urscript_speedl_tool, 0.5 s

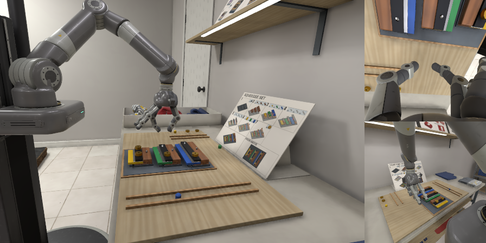R -77 244 898, -4 100 -2, -94 -4 -34, 32, tips 0 -28 176, 30 124 157, 0 26 178, -30 125 157. Base. Camera 341, 1 23 97, 100 -4 0

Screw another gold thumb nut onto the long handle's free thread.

speedl(in_tool([-0.135, -0.159, -0.004, 0.02, 0.05, -1.52]), a=5)
rq_move(202)
set_thumb([0.000, 0.000, 0.000])
set_index([0.000, 0.000, 0.000])
set_middle([0.000, 0.000, 0.000])
set_ring([0.000, 0.000, 0.000])
set_base([0.000, 0.000, 0.000])
